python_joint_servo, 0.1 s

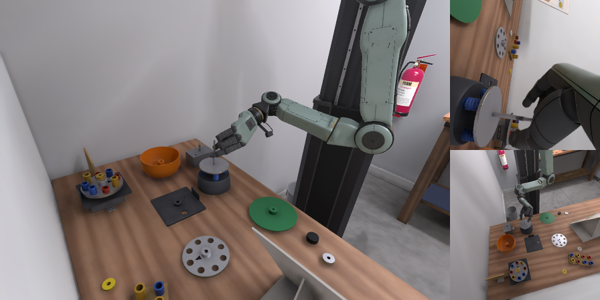R joints 87 -20 122 65 -78 -134, 308 -316 1008, 49 -67 -55, 85 51 14, 30, tips 19 22 150, 20 92 151, 7 52 96, -13 48 80. Torso joints 783. Base. Camera 885 104 1401, -73 -49 -48, -57 82 3
arm.servo_j([1.511, -0.356, 2.128, 1.143, -1.362, -2.347])
arm.gripper.move(0.030)
arm.move_thumb(0.019, 0.022, 0.150)
arm.move_index(0.020, 0.092, 0.151)
arm.move_middle(0.007, 0.052, 0.096)
arm.move_ring(-0.013, 0.048, 0.080)
torso.move(0.783)
base.move(0.000, 0.000, 0.000)

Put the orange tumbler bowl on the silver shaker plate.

arm.gripper.move(0.092)
arm.move_thumb(0.019, -0.008, 0.149)
arm.move_index(0.027, 0.121, 0.150)
arm.move_middle(0.006, 0.109, 0.148)
